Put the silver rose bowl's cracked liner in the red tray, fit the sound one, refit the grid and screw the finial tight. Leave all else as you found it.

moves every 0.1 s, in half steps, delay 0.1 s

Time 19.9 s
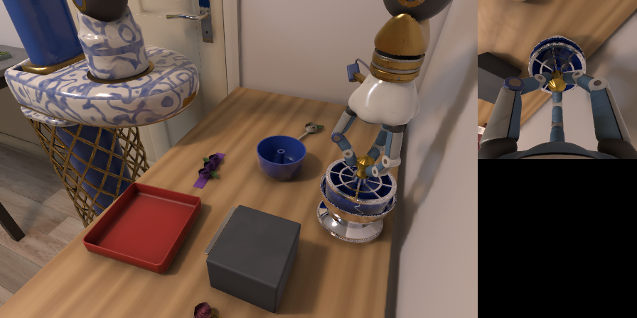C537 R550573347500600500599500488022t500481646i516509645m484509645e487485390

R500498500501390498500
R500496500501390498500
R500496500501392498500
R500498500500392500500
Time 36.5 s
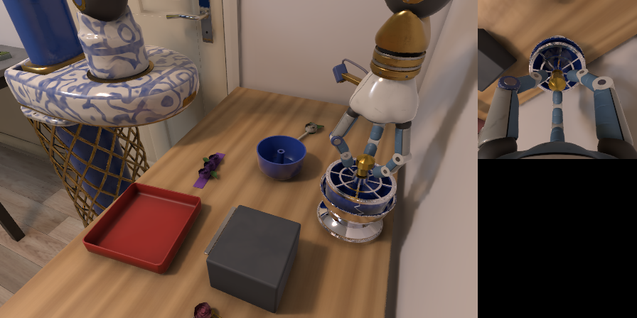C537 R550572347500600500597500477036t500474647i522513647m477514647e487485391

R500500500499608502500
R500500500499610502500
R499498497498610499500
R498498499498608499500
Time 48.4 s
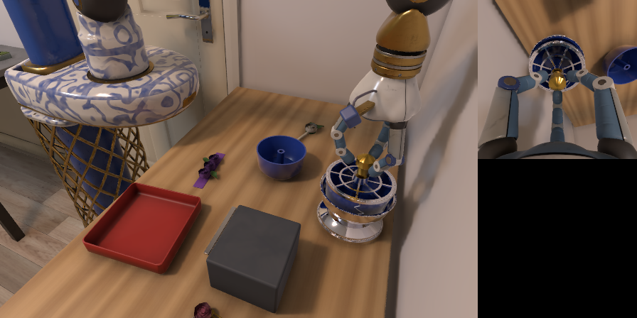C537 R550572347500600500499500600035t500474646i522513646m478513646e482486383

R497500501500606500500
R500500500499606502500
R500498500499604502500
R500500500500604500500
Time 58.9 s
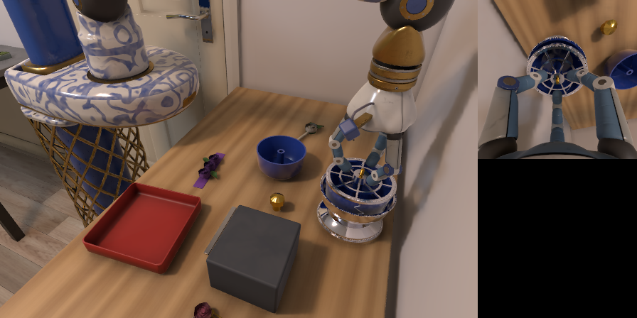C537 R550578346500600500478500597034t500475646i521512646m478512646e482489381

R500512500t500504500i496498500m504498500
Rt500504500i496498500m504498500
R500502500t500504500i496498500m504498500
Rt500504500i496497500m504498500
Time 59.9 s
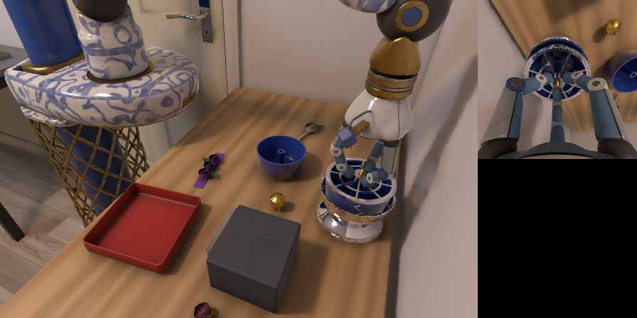C537 R550580346500600500478500597018t500483645i514509646m485509646e482489381

R498498499i473484481
R498486499t500520489i474485481m527485481
R500472500
R500462500
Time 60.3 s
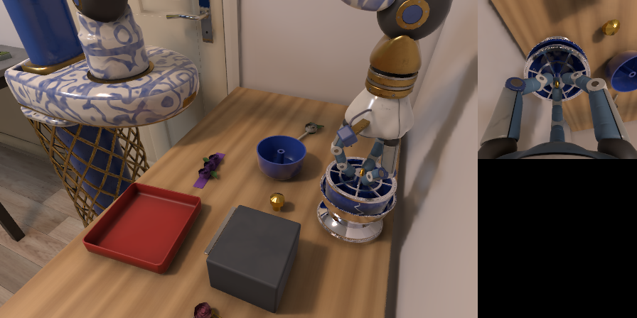C537 R550576346500600500478500597017t500483645i514509645m485508646e481488381

R502460501
R502460504
R503458514
R507462540
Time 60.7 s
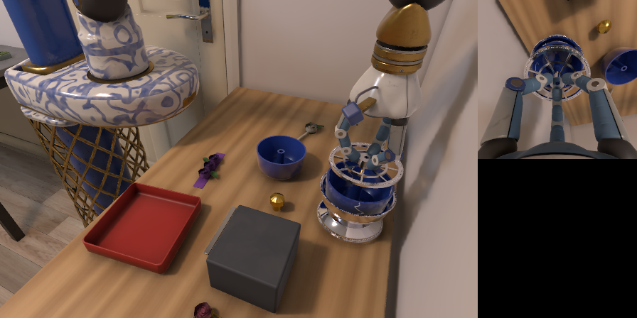C537 R550569347500600500478500597017t500483645i514509645m485508646e480484383

R514468569
R518490592
R520514603
R519542602
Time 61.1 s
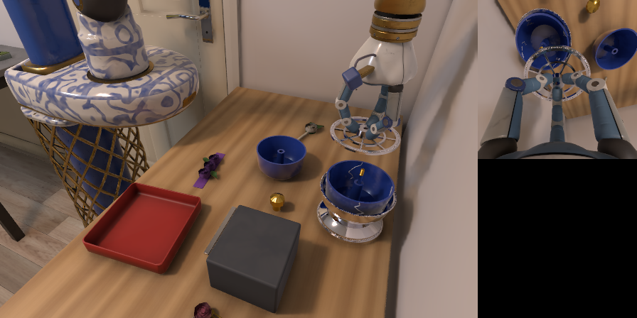C537 R554567365500600500478500597017t500483645i514509645m485508646e481477390

R516562595
R512578580
R509588569
R507596555
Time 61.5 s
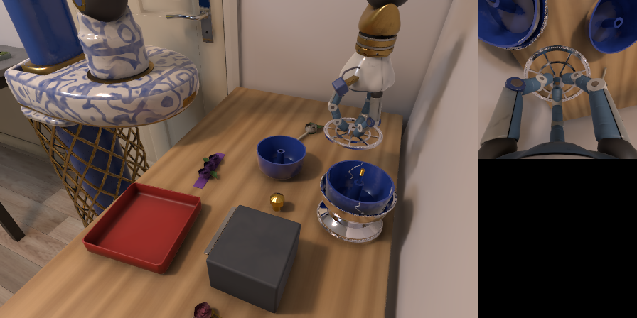C537 R557582382500600500478500597017t500483645i514509645m485508646e487480396

R506594542500500500500
R503584524
R501570510
R499550504i474484481m528486481
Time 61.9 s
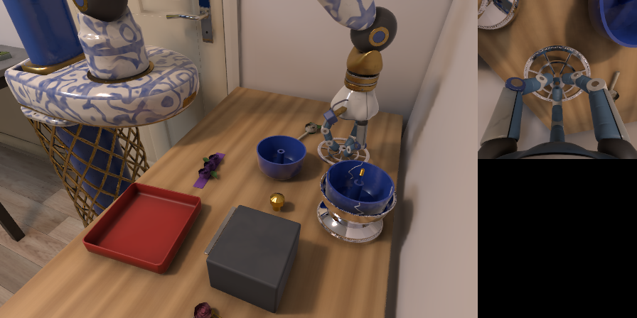C537 R558601388500600500478500597017t500483645i514509645m485508646e493489397

R499534502
R498518499
hold
hold
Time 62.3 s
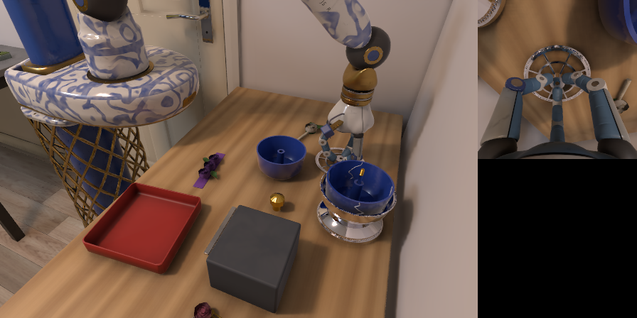C537 R558605388500600500478500597017t500483645i514509645m485509646e494492397

hold
R500500500t500510495i486492492m515492492
R500498500t500501500i499500500m501500500
Rt500499500i501500500m499500500
R500494500t500499500i501501500m499501500
R500472500t500498499i501501499m499501499
R499444497t500498499i502501499m498501499
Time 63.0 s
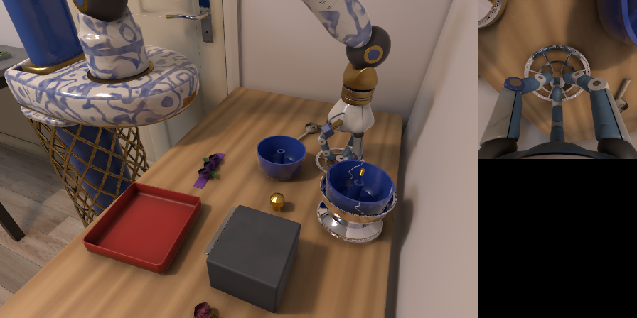C537 R558603389500600500478500597022t500481645i516510646m483510646e494491397

R497420483t500492500i507504500m493504500
R493410467t500492501i508504501m493504501
R491410446m494503501
R488414432t500497501
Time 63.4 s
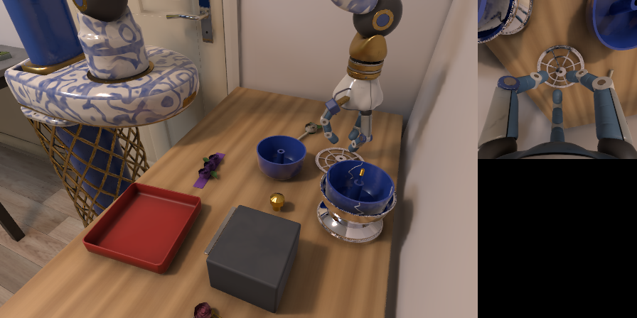C537 R556585382500600500478500597037t500473646i523513646m477513646e487481395

R487422422
R486428416
R483438410t500499500
R482448404
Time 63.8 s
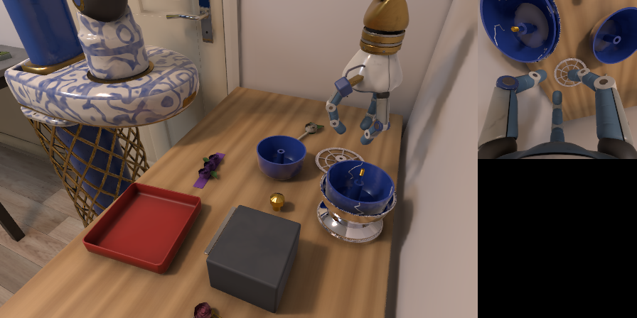C537 R553570365500600500478500597039t500472646i524514646m476514647e481478389

R483472410
R487496422
R491520446
R493532467
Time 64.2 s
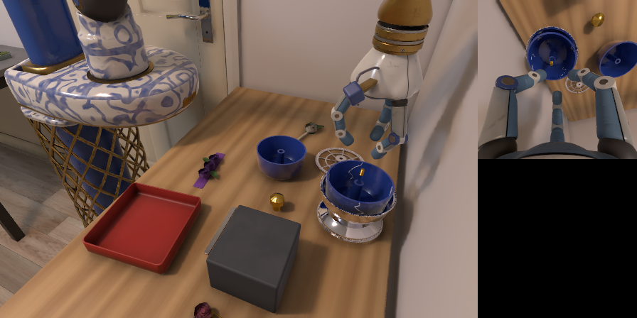C537 R550568348500600500478499597040t500471646i524514646m476514647e480484383

R498528484
R499514494
hold
R500500500
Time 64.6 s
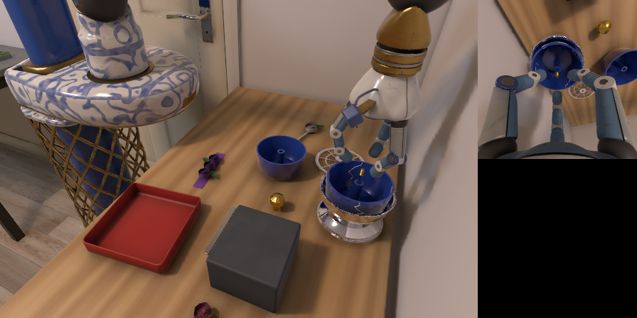C537 R550571346500600500478500598040t500471646i524514646m476514647e481486382

hold
hold
hold
R500522500t500502500i498499500m502499500
R500544500t500504500i496498500m504498500
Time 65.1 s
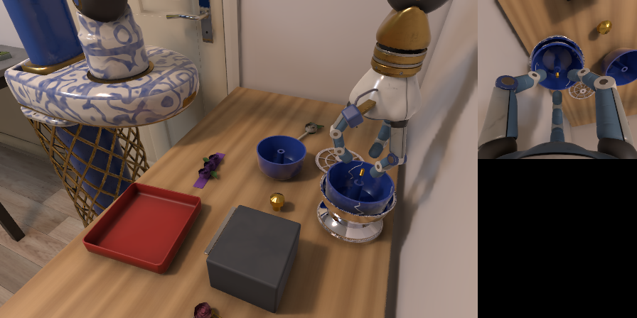C537 R550572346500600500478500598040t500471646i524514646m476514647e481487382

R500556500
R500552500t500504500i496498500m504498500
R500542500t500504500i496498500m504498500
R500530500t500504500i496498500m504498500
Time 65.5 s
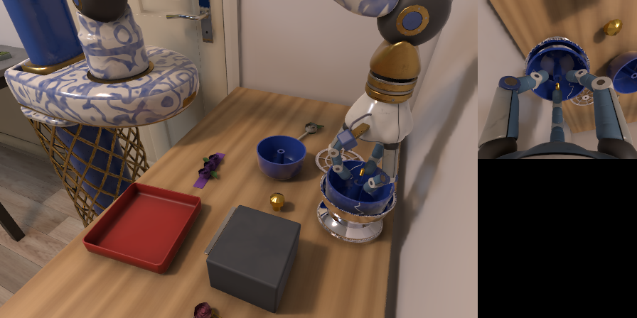C537 R550583346500600500478500597031t500476646i520512646m480512647e483492380

R499516502t500504500i496498500m504497500
Rt500504500i496498500m504497500
Rt500504500i496498500m504497500
Rt500504500i496497500m505498500
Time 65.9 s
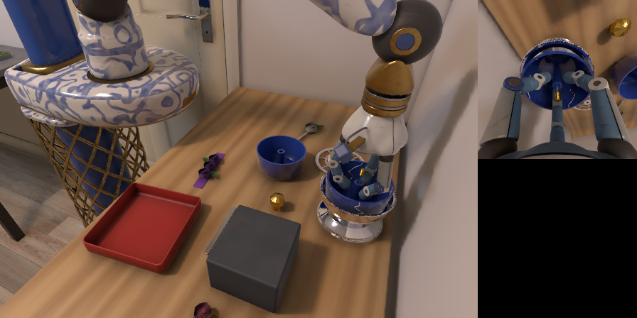C537 R550586346500600500478500597021t500481646i516509646m484509647e483492380

Rt500504500i496497500m505498500
Rt500504500i496497500m505498500
Rt500504500i498499500m501499499
Rt500499500m502499499
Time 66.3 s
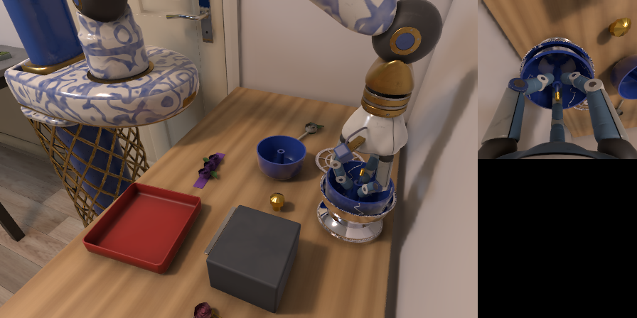C537 R550586346500600500478500597013t500485647i513507647m488507647e483492380

Rt500506497i490495494m510494494
Rt500513493i482490488m519489488
R500496500t500518490i477487484m524487484
R500472500m522488485
R500448500i479487486
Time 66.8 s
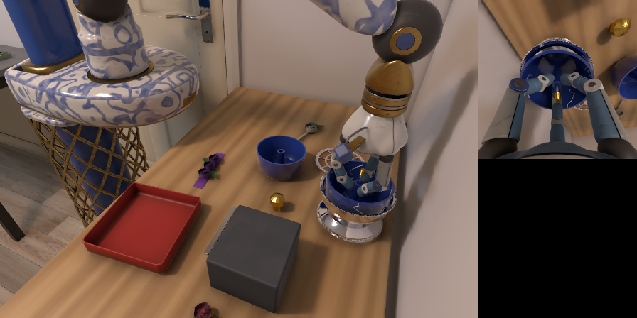C537 R550584346500600500478500597009t500486646i510506646m490506646e483492380

R500432500
R500428500
R501428498
R498428499
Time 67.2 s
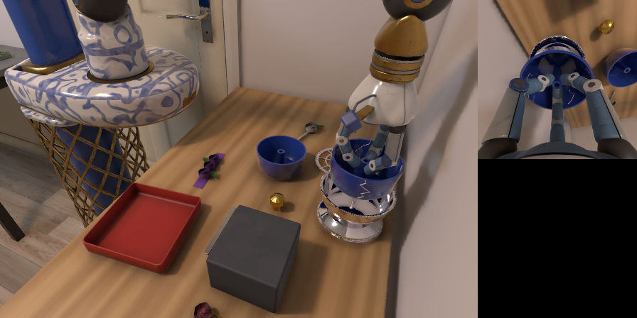C537 R550570346500600500478500598009t500486646i510506646m490506646e480485382

R486434500500502500500
R469438499500506500500
R439454498500510500500
R410470498500514500500
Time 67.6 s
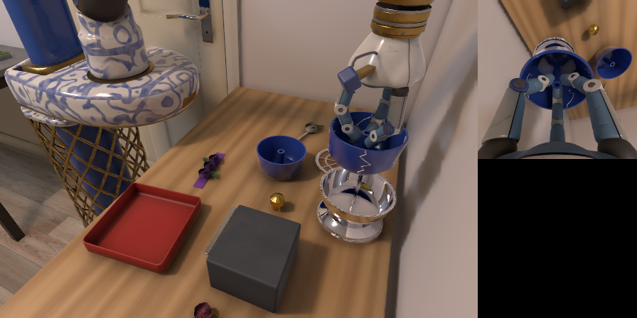C537 R541557346500600499483501599009t500486646i510506646m490506646e474476384

R391490497502516501500
R387506497502516501500
R387520497502514501500e440450518
R389526498502514501500
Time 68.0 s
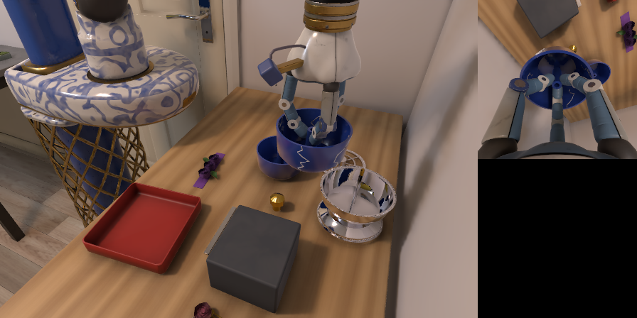C537 R521559345501600500492500600009t500486646i510506646m490506646e459462387

R390526496501516503500
R388528495501516503500
R389528498500514500500i480486486m520487486
R391528497500514500500
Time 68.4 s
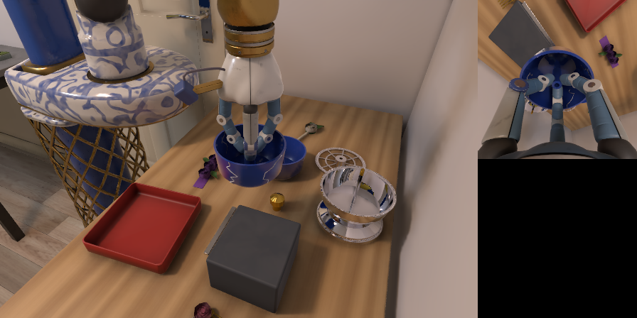C537 R497565344501600500503500600009t500486646i510506646m490506646e448456390

R391528497502516501500
R390530496501516503500
R390532496499516502500
R394536497500516500500
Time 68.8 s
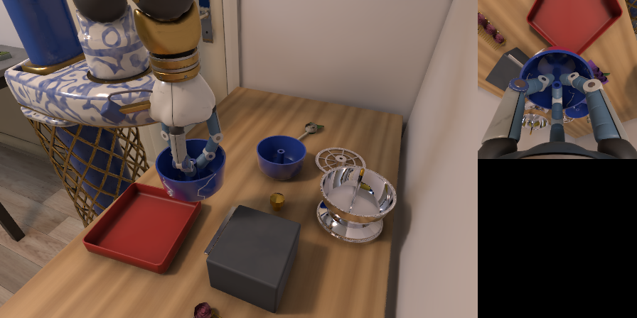C537 R474572344500600500515500599009t500486646i511506646m490505646e439453391

R402542499502514501500
R416546499501512503500
R442550500499510502500
R465550498500508500500
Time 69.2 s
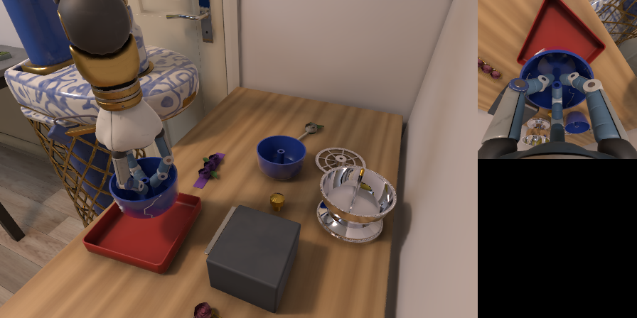C537 R457582343500600500524500597009t500486646i511506646m490505646e434454387

R486530500500504500500
R496510499
hold
hold
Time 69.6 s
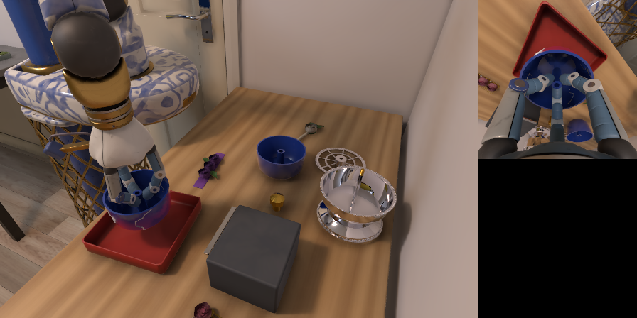C537 R455586343500600500526500597009t500486646i511506646m490505646e434456384

hold
hold
R500516500
R500532500i481486486
R500540500
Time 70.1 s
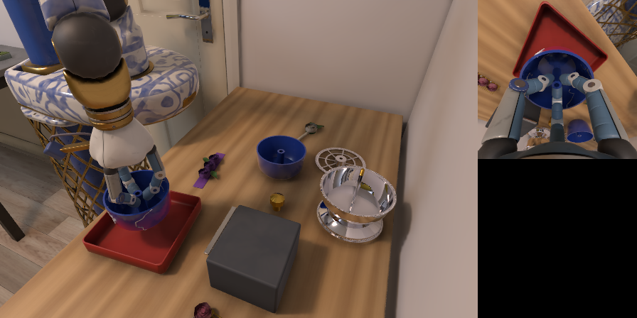C537 R455589343500600500526500597009t500486646i511506646m490505646e435458382

R502536501
R502528501
R500518500
R500508500
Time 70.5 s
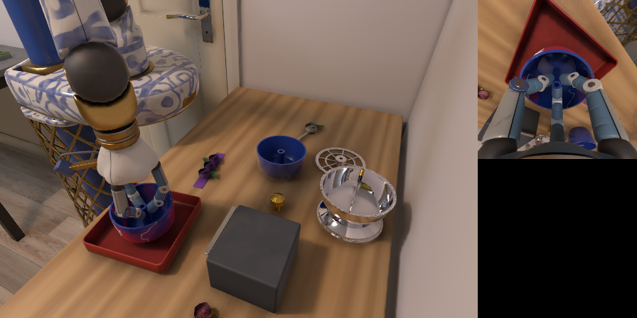C537 R455596343500600500526500597009t500486646i511506646m490505646e437462377

R500502500
hold
hold
R499500502
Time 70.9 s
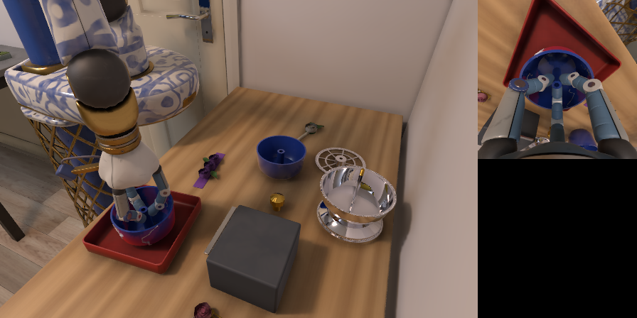C537 R455597343500600500526500597009t500486646i511506646m490505646e437462377

R499502502
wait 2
R500500500t500509495i490492494m510494494
R500498500t500499500i499500500m501500500
Ri501500500m499500500
R500494500t500499500i501501500m499501500
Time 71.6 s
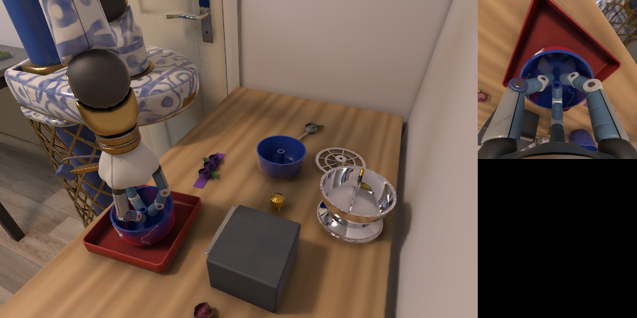C537 R455597343500600500526500597011t500485646i512506646m489506647e437462377

R501474498t500499499i502501499m499501499
R503450499t500498499i502501499m498501499
R512438508t500491500i509505500m491505500
R525440517t500488501i511507501m488507501
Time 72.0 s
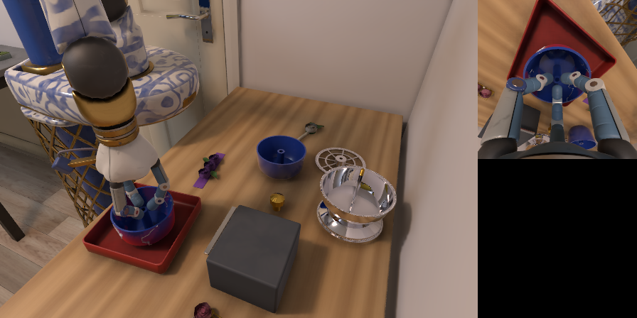C537 R455590343500600500526500597015t500483645i514507646m487507646e435457383

R548450529
R568460543
R581472552m497502500
R586478555
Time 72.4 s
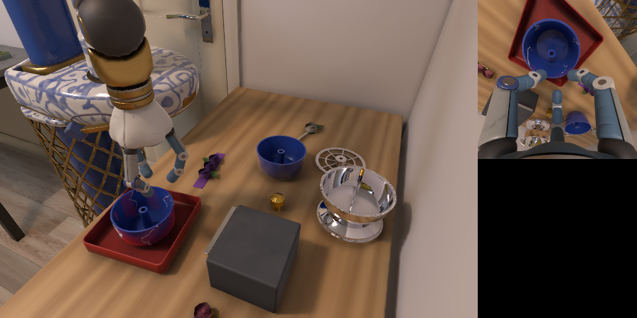C537 R467580350500600500526500597039t500472647i524514647m476513647e439452392

R589484554
R590486556
R590488556
R589490554500500500500
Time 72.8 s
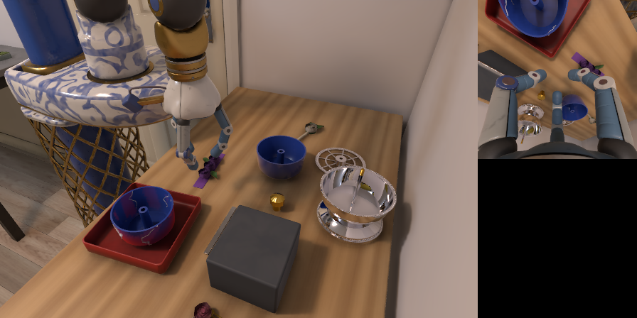C537 R485576362500600500526500597041t500471647i524514647m475514647e447451397

R589492557
R590494556
R590502556
R589510554
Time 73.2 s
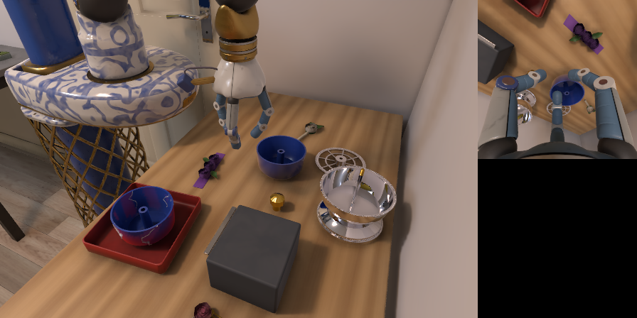C537 R504575374500600499526501597041t500471647i524514647m475514647e457453401

R579524551
R563534542
R540542527
R520542513
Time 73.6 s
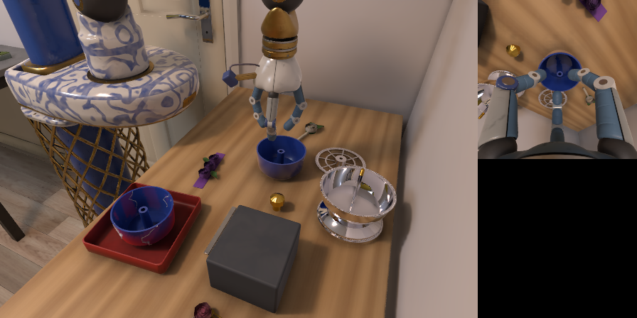C537 R520580384500600500526500597041t500471647i524514647m475514647e468459401

R509530504
R504514501
R500504500
hold
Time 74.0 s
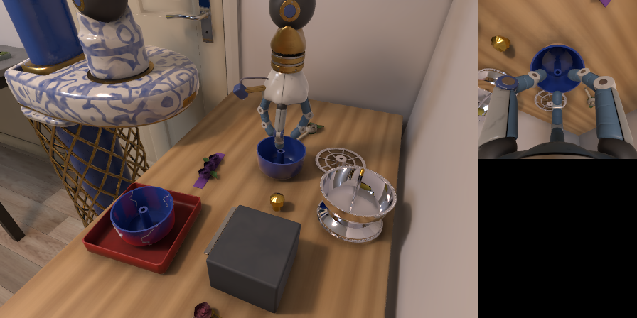C537 R522586385500600500526500597041t500471647i524514647m475514647e471462400

hold
hold
hold
R502518501t500505500i495497500m505498500
R502536501
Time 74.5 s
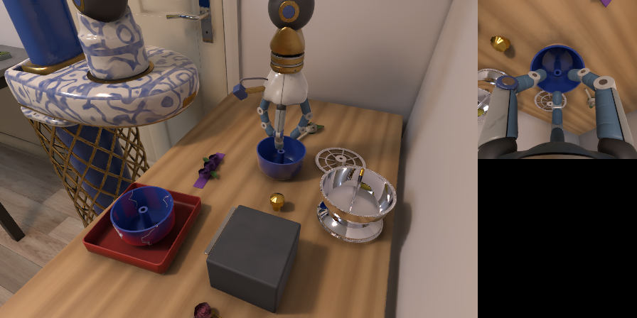C537 R522586385500600500526500597041t500471647i524514647m475514647e472462399

R502542501t500505500m505498500
R500538500t500505500i495497500m505497500
R500532500t500505500i495497500m504497500
R500524500t500505500i495497500m504497500
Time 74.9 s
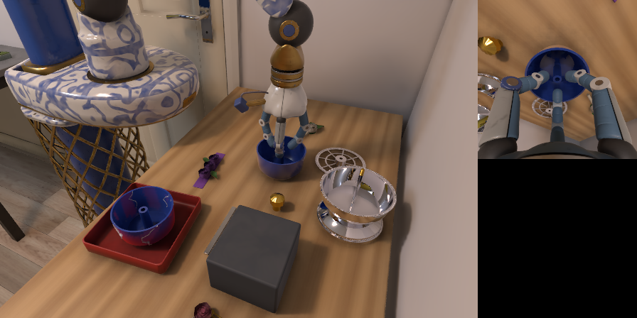C537 R522595385500600500526500597027t500478647i519511647m481511647e476467398

R500514500t500505500i495497500m505497500
Rt500505500i495497500m505497500
Rt500505500i495497500m505497500
Rt500505500i495497499m505497499
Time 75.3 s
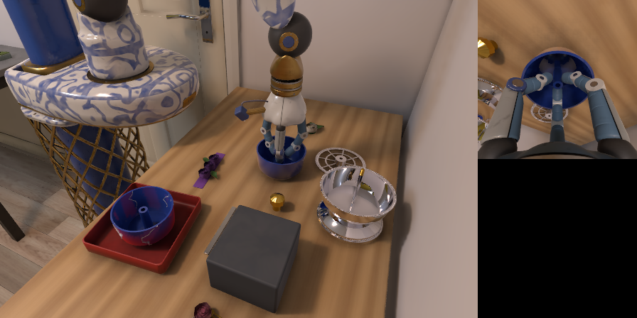C537 R522597385500600500526500597014t500485647i513508648m487508647e477468397

Rt500505500i499499499m503498500
Rt500503498i493496496m506497497
Rt500510495i485491491m514492492
Rt500512492i481489488m518490488
R499496502t500512493i482490489m517491489
